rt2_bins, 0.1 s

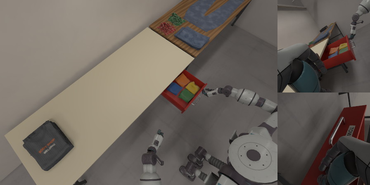R 525 -657 695, 62 -42 -66, 29 91 -30, 10, tips 22 42 153, 30 73 154, 6 72 154. L 606 189 936, 12 -35 -93, -29 88 -37, 44, tips 21 -25 153, 30 -90 154, 6 -90 154. Base. Camera 638 441 2178, 27 -33 -90, -74 -67 2

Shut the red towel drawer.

0 132 128 129 128 128 128 233 128 128 128 128 128 128 128 128 128 128 128 128 128 128 128 160 128 128 128 128 128 128 128 128 128 128 128 128
